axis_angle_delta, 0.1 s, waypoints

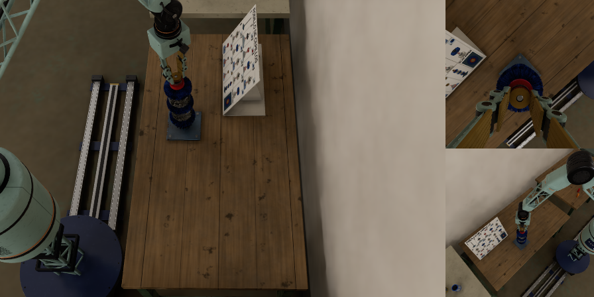R 508 -563 374, 0 0 -100, -62 79 0, 36. Base. Camera -522 -760 1712, 47 1 -88, 1 -100 -1

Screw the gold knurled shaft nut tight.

position: 0.0 -0.1 0.0; rotation: 0.01 0.00 -1.00 29.1; gripper: 2.9
base: 0.0 0.0 0.0
